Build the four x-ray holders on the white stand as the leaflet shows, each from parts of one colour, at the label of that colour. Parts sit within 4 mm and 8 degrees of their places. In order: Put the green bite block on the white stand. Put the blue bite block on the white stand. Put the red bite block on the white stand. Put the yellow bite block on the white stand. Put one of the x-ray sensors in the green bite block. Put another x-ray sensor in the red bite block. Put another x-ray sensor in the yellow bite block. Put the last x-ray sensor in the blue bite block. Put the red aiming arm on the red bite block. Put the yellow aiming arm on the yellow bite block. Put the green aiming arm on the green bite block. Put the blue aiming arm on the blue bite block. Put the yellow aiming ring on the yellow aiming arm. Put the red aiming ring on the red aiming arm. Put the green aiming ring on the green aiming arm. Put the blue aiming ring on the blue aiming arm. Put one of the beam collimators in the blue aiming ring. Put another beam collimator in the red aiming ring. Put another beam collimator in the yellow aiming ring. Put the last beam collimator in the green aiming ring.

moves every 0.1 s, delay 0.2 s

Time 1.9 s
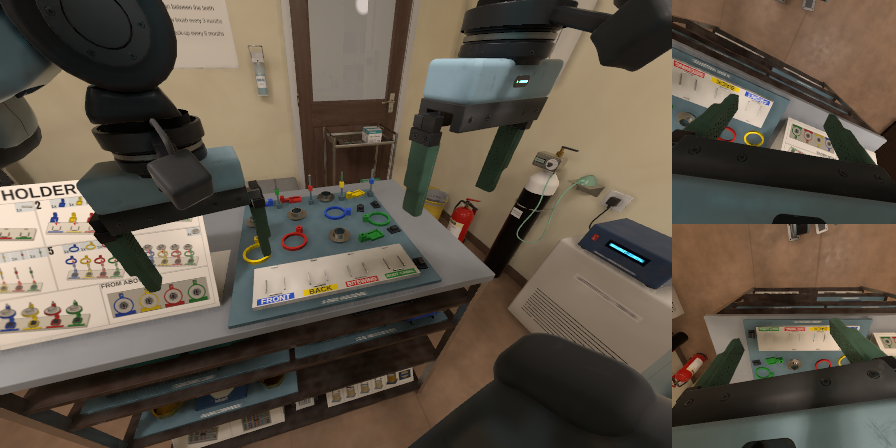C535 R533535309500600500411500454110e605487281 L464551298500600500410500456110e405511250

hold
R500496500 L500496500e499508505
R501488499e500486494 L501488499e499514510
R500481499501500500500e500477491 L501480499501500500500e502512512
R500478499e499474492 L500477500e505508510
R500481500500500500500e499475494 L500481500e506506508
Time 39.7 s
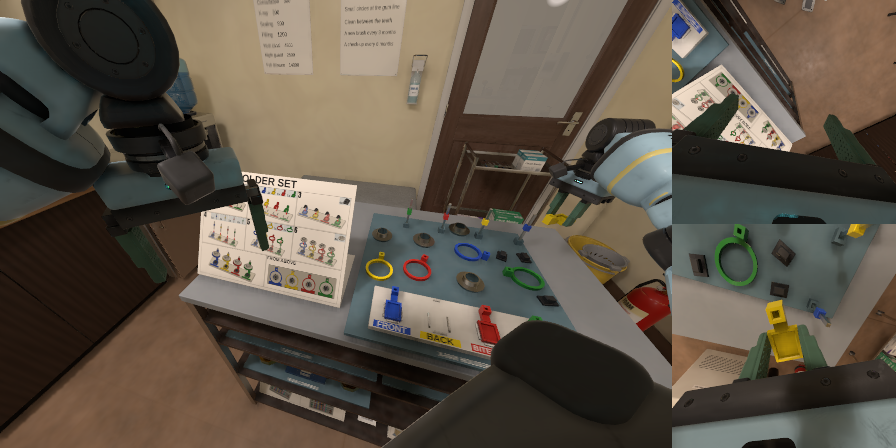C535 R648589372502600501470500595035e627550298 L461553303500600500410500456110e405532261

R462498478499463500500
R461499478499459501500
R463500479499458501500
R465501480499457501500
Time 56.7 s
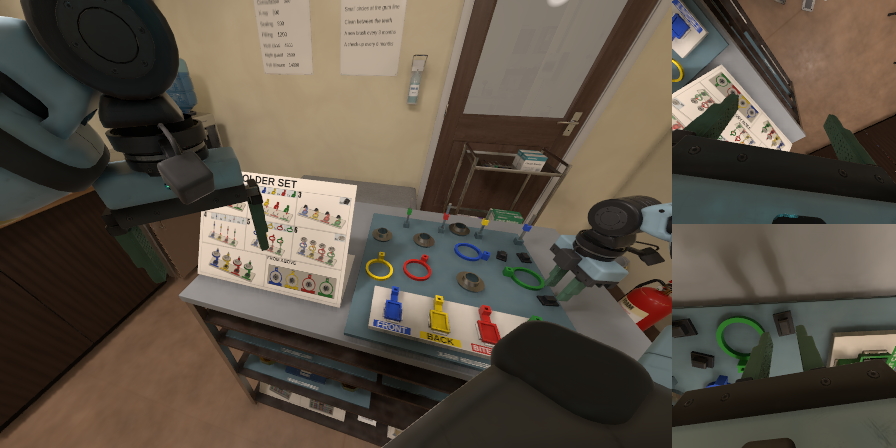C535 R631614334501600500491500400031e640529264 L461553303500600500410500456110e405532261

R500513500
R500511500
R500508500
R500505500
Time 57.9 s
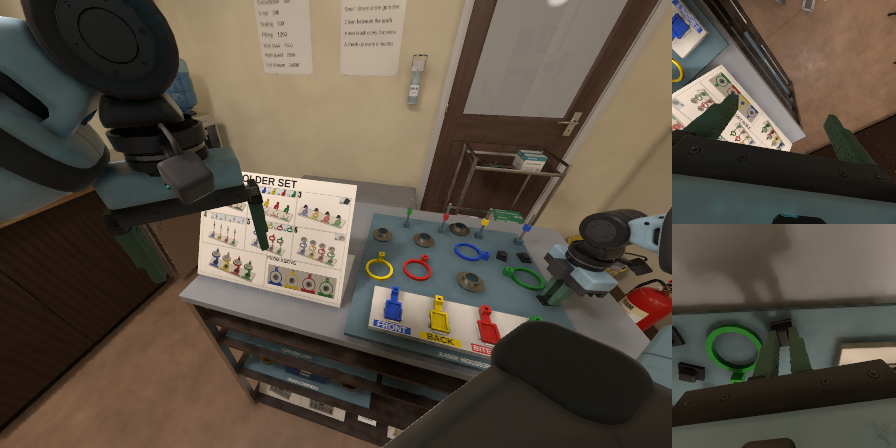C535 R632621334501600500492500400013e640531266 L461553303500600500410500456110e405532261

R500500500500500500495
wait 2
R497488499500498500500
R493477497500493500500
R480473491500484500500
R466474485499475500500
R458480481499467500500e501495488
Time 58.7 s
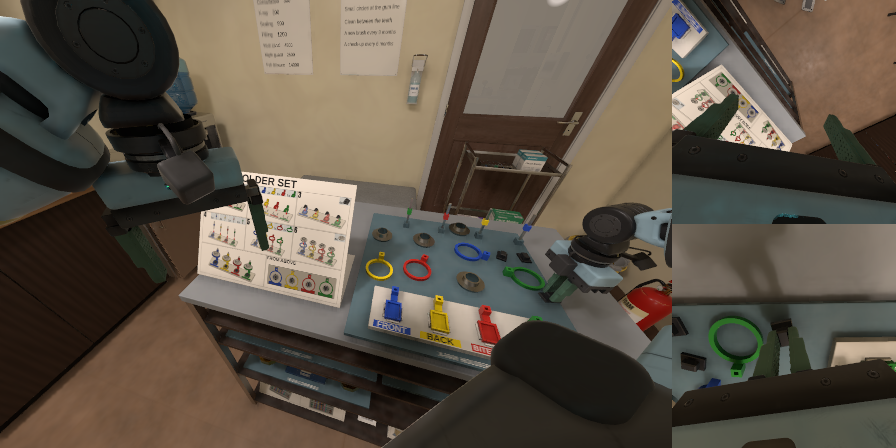C535 R629614333501600500500500400013e640528262 L461553303500600500410500456110e405532261

R455487480500463500500e501499492
R453492480500460500500e501500497
R452497479499459501500e500502503
R452501479499460501500e500505508
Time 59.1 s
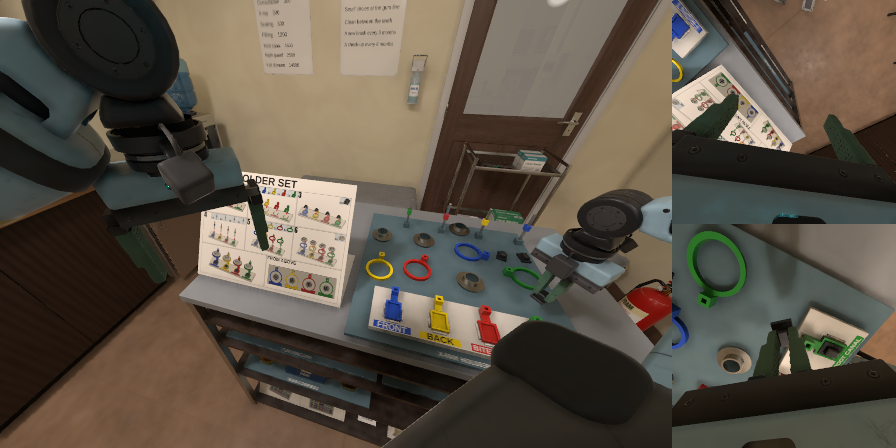C535 R610606325501600500550500413013e640527259 L461553303500600500410500456110e405532261

R453504479500463500500e500508513
R459507482500470500500e499510517
R467512486499477501500
R479515491499486501500
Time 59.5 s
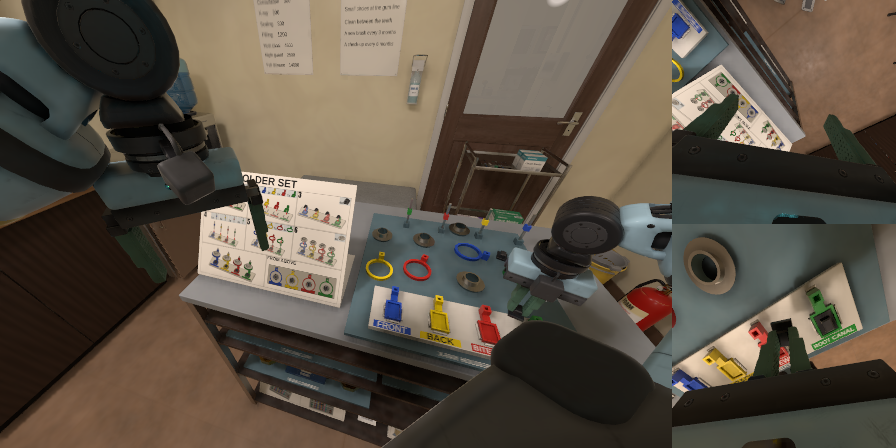C535 R589607316501600500590499456013e640530264 L461553303500600500410500456110e405532261

R490514496500493500500
R497508498
hold
R500500500
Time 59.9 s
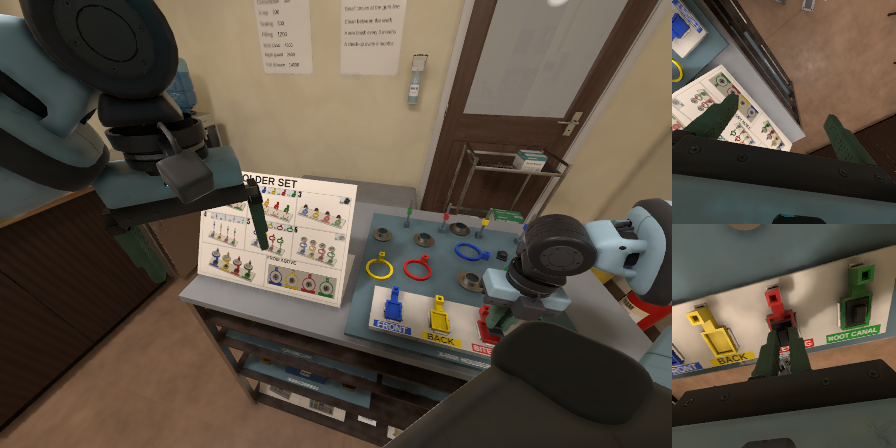C535 R581613312501600500597499474013e639532269 L462553302500600500410500456110e405532261

hold
hold
R500503500
R500505500
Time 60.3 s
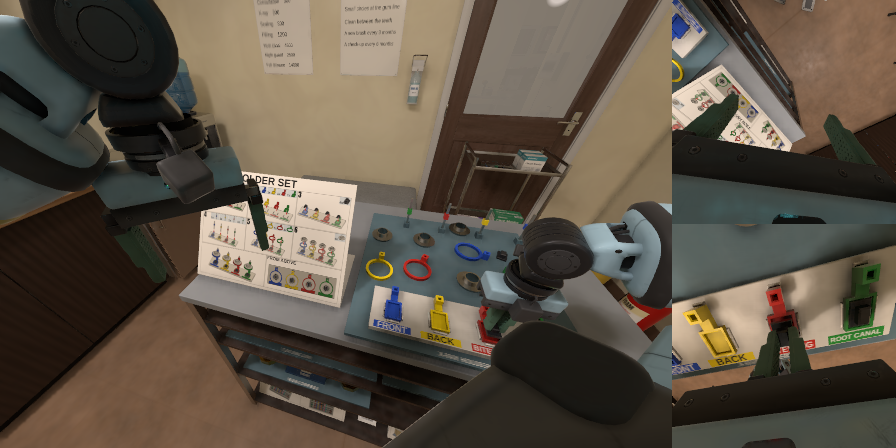C535 R581613312501600500597499474013e639532269 L462553302500600500410500456110e405532261

R500506500
R500507500
R500506500
R500504500
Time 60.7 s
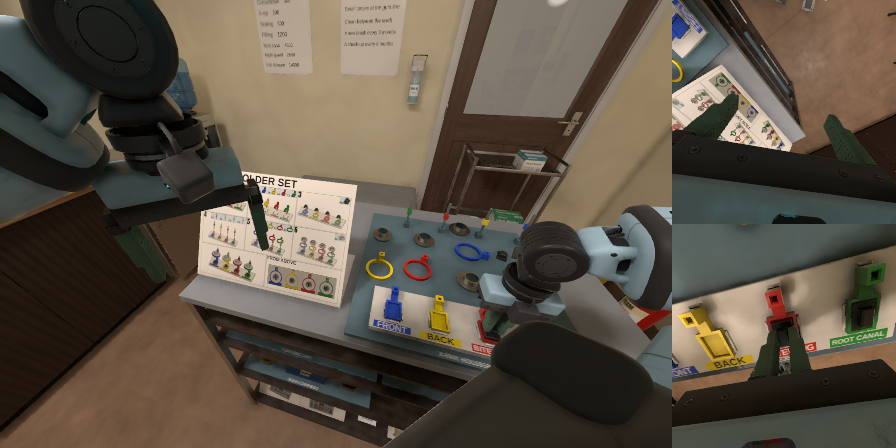C535 R581615312501600500597499474013e639533270 L462553302500600500410500456110e405532261

R500502500
hold
hold
R500501500500500500511
hold
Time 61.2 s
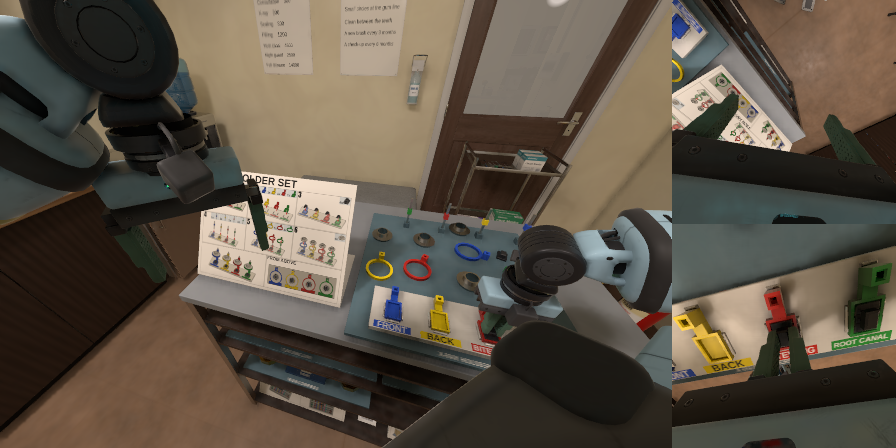C535 R581616312501600500597499474013e639533271 L462553303500600500410500456110e405532261

hold
hold
R500494500
R500483500
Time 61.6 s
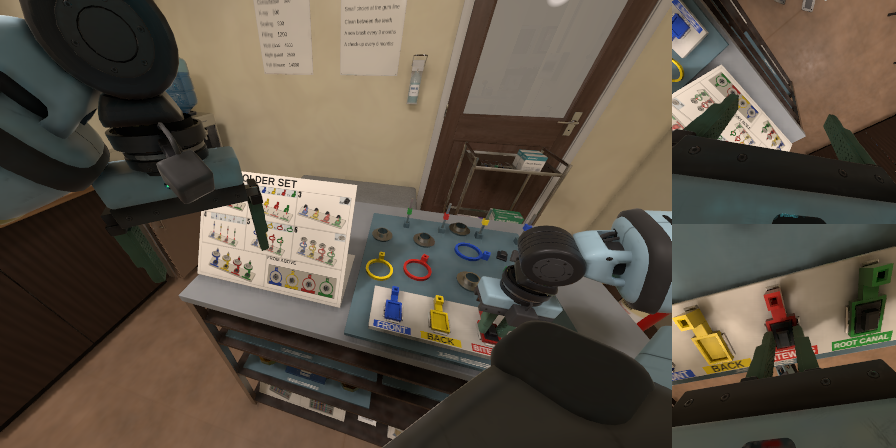C535 R581617312501600500597499474024e639533271 L462553302500600500410500456110e405532261

R507478509500501500500
R518482524500504500500
R525489535500506501506
R528494539500506501500e500507505
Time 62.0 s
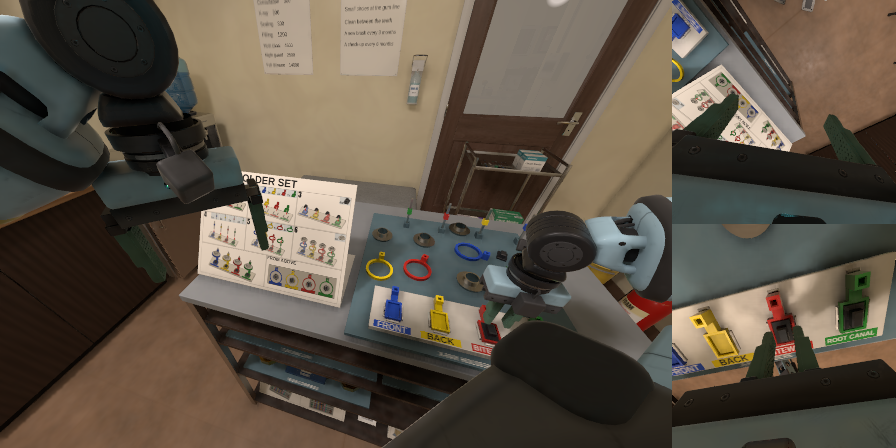C535 R585609317501600500596499471024e639531269 L462553303500600500410501456110e406532261

R529498539500507500500e499511510
R529499540500508499500
R529500540500508499500
R529502540500507500500
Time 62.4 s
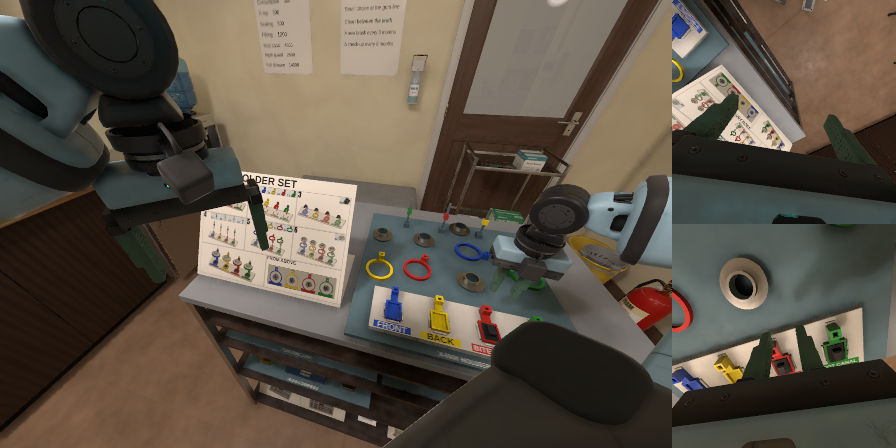C535 R598607335500600500592500461030e639535272 L462553302500600500410500456110e405532261

R529504540501507500500
R530505539501508499500
R529506540501507499500
R528507539500506499500
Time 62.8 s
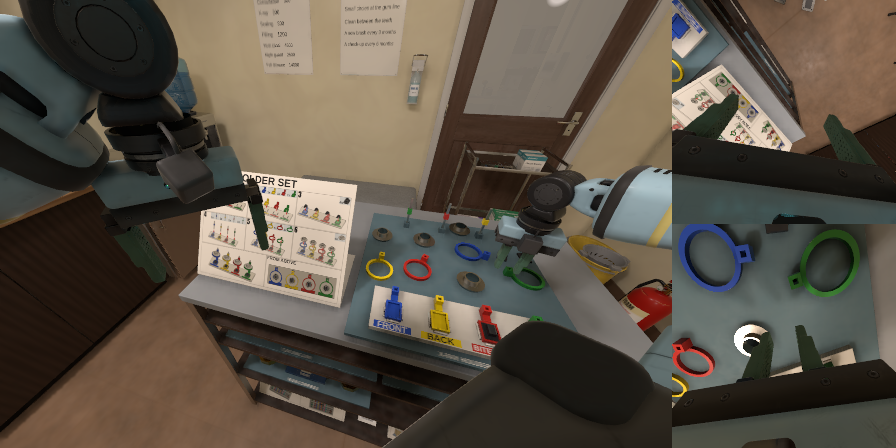C535 R611608352500600500587500451030e636541281 L462552302500600500410501456110e405532261

R527508537500505499500
R524509533501504499500
R519508526501503499500
R513506519501502499500
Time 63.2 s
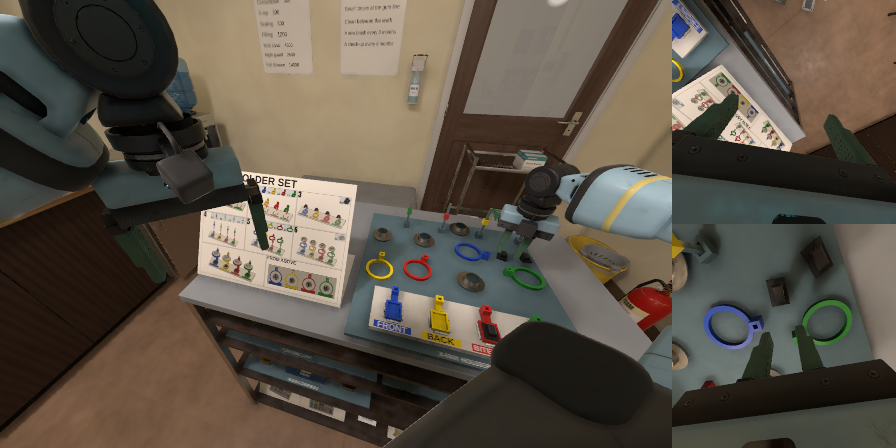C535 R623612368500600499583499444030e631550292 L462553302500600500410500456110e405532261

R508504512
hold
hold
R500500500500500500500
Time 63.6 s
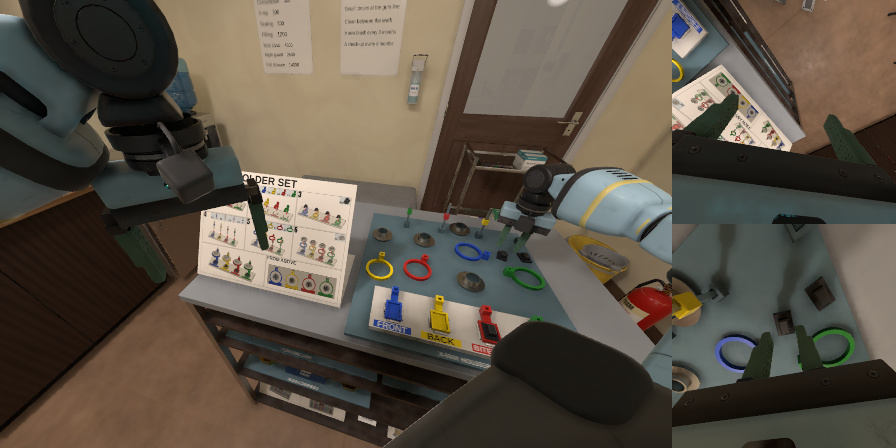C535 R627614373501600500582499443030e628554297 L462553302500600500410500456110e405532261

hold
hold
R500504500
R500508500500501500500
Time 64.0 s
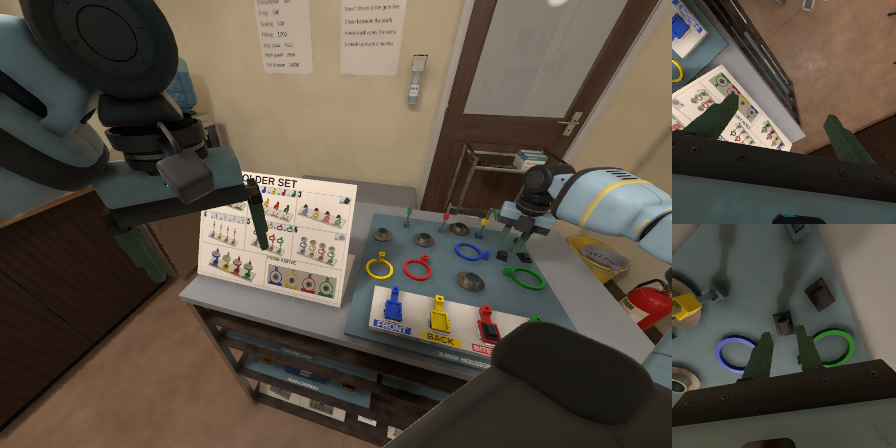C535 R627614374501600500582499443030e628554297 L462553302500600500410500456110e405532261

R500512500
R500514500
R500511500
R500508500
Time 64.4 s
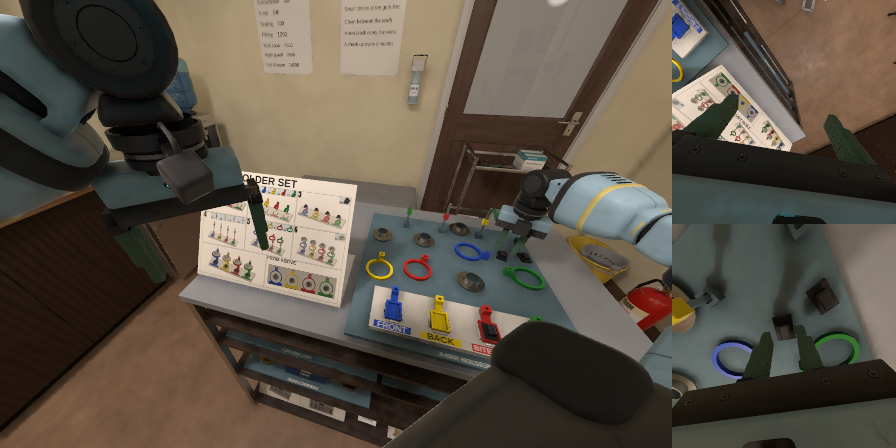C535 R627618373501600500581499442030e627555297 L462553302500600500410500456110e405532261

hold
R500502500
hold
R500500500500500500479
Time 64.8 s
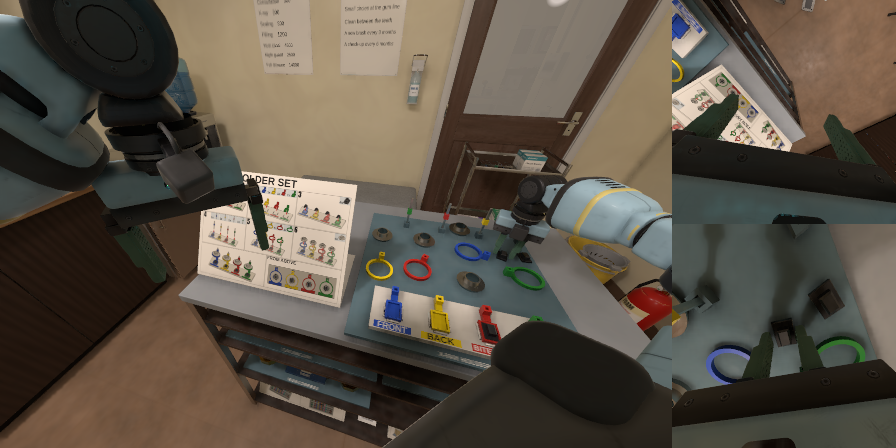C535 R627621374501600500581499442030e627556297 L462553302500600500410500456110e405532261

hold
hold
hold
hold
hold
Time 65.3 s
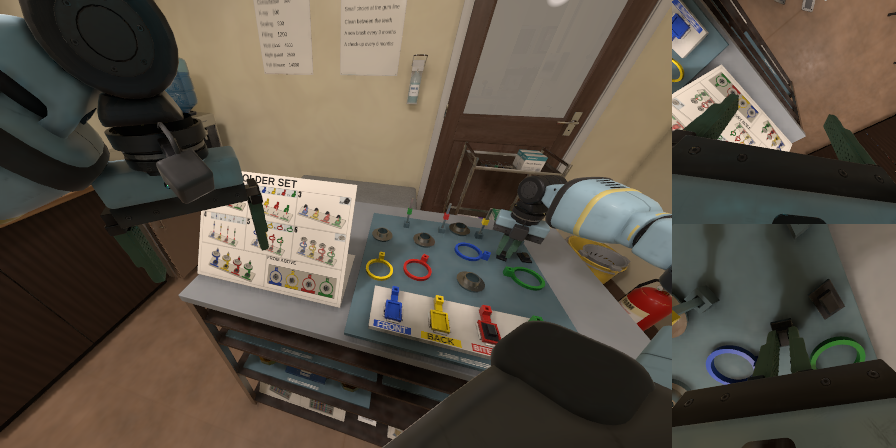C535 R627621373501600500581499442013e627556297 L462553302500600500410500456110e405532261

R500500500500500500495
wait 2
R498489498
R494478495500499500500
R482475486500497500500
R470479476500496500500
R464484471499495500500
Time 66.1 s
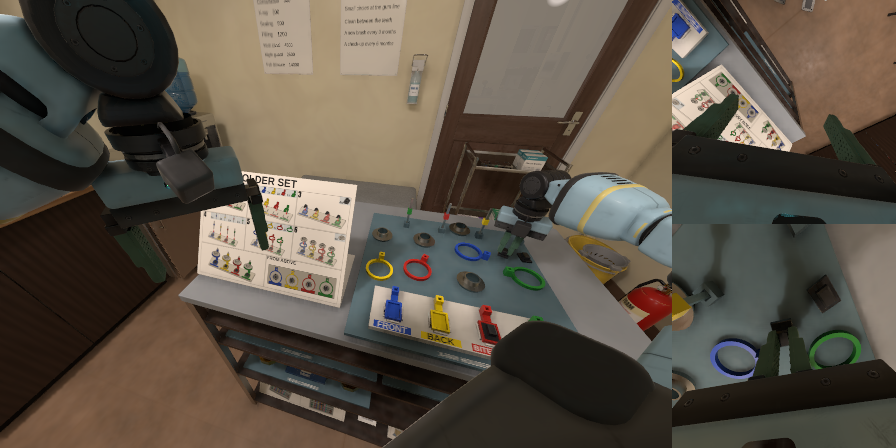C535 R624614372501600500582499443013e630552294 L462553302500600500410500456110e405532261

R461488469499495500500
R461491469499494500500
R460493468499494501500
R459495468500494501500e505495491
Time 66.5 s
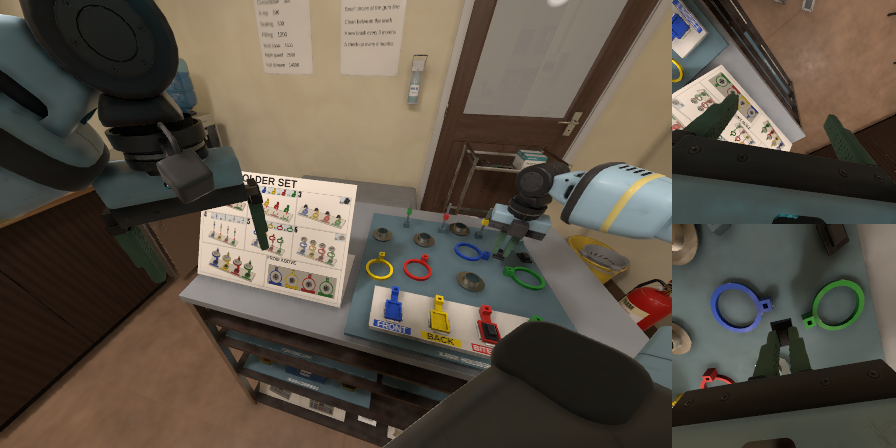C535 R608608359502600500586498449013e634545287 L462553302500600500410500456110e406532261

R459496468500493500500
R460498468500493500500
R460501467499493501500
R459500468499493501500
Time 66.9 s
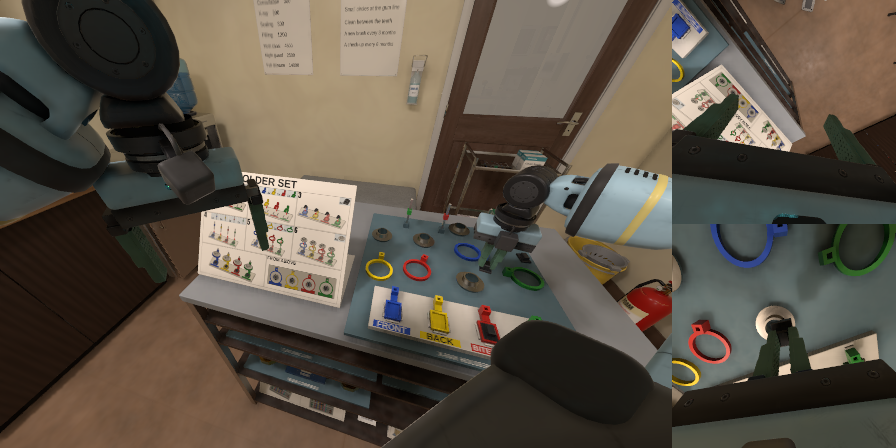C535 R590606346502600500591499458013e635544284 L461553303500600500410500456110e405532261

R459502469499494500500
R460504469500495500500
R461506469500495501500
R466508473500495501500
